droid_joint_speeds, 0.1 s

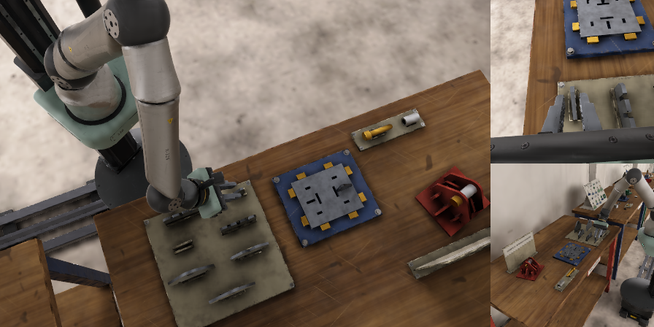R joints -21 37 -40 128 -90 -62 -149, 492 39 55, 32 59 -74, 88 -47 0, 20. Torso joints 530. Camera 693 -165 1045, -21 27 -94, 77 63 0

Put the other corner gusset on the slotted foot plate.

[0.04, 0.16, 0.10, -0.06, 0.15, 0.00, -0.09, 0.81, 0.000]
